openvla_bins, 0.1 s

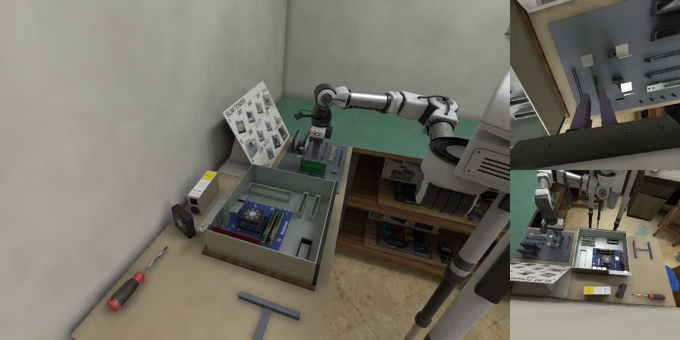R 227 -61 1016, -1 83 56, 36 -52 77, 16. Base. Camera 623, 0 -83 -56

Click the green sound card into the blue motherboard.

128 129 129 128 128 128 37 128 128 128
